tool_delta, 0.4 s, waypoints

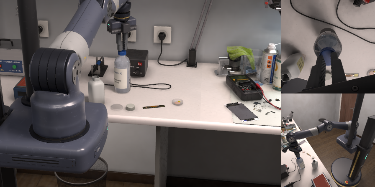R -70 665 1808, 0 100 3, 87 -2 50, 13. Camera 862, 0 44 90, 100 -1 0

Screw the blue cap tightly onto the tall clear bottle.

R499499518500500503500
